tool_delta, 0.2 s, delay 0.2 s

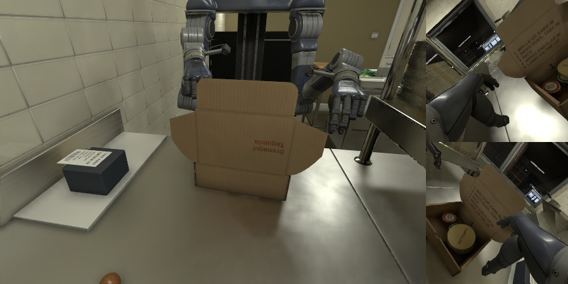R -23 203 603, 4 97 -25, 17 -25 -95, 96, tips 15 -12 123, 24 106 124, 6 107 125, -10 40 66, -21 39 60. L 318 237 527, -16 91 -39, 34 42 84, 72, tips 15 -4 125, 24 -90 125, 6 -90 125, -10 -40 66, -21 -39 60. Base. Camera 404, 0 46 89, 100 0 0

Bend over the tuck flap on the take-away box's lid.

R525522488492503493474t500519501i500481501m500485500r500501500l500500501 L500500500500500500499t500500500i500500500m500500500r500500501l500500500 B500500500
